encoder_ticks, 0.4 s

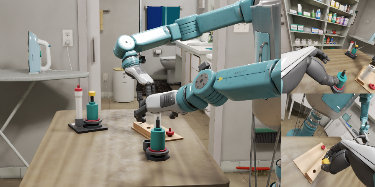R joints 81 28 -86 63 115 -83 -101, 501 -152 814, -1 0 -100, -64 76 1, 17, tips 15 29 124, 22 61 125, 4 61 125. L joints 27 71 -51 124 22 -17 102, 445 182 860, 10 -78 -61, -99 -12 -2, 63, tips 16 -8 124, 21 -86 126, 4 -85 125. Torso joints 263. Base. Camera 417 1245 1136, 7 -98 -20, -100 -7 0
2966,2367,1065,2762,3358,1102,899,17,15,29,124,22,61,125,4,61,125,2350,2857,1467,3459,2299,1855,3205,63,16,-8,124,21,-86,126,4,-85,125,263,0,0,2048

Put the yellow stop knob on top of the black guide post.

2988,2244,1068,2680,3358,1105,945,2,17,45,120,21,52,122,4,56,123,2016,2612,1687,3452,1864,1764,3450,63,15,-8,124,21,-86,126,4,-86,125,265,0,0,2048
